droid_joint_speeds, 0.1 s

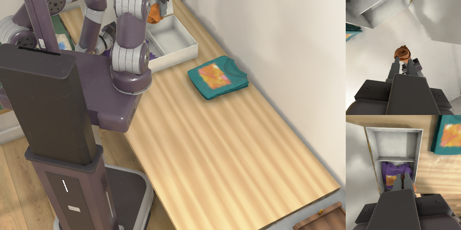R joints -3 28 28 75 0 50 40, 512 -164 240, -1 0 -100, -60 -80 1, 9. L joints -38 56 26 121 2 -113 141, 416 -77 224, 81 -59 0, 46 62 64, 22. Torso joints 769. Base. Camera -839 -555 1313, 61 16 -78, 25 -97 0

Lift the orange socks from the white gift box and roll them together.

[0.00, 0.00, 0.00, 0.00, 0.00, 0.00, 0.00, 0.95, -0.04, -0.02, -0.01, -0.01, 0.04, 0.06, -0.68, 0.77, 0.000, 0.000, 0.000, 0.00]
